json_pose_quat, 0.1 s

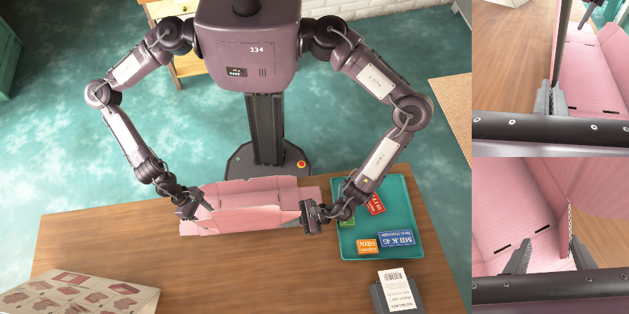R 497 -127 52, 24 57 -79, 97 -21 14, 55. L 485 137 55, 21 -89 -41, -97 -24 3, 2. Base. Camera 836 173 1207, -45 -18 -88, -16 98 -12
{"right": {"position": [0.497, -0.127, 0.052], "rotation": [0.147, -0.721, -0.612, -0.291], "gripper": 0.055}, "left": {"position": [0.485, 0.137, 0.055], "rotation": [0.346, 0.667, -0.509, 0.420], "gripper": 0.002}, "base": [0.000, 0.000, 0.000]}

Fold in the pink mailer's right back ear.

{"right": {"position": [0.475, -0.119, 0.048], "rotation": [0.085, -0.688, -0.671, -0.262]}, "left": {"position": [0.486, 0.138, 0.055], "rotation": [0.343, 0.668, -0.507, 0.423], "gripper": 0.000}}
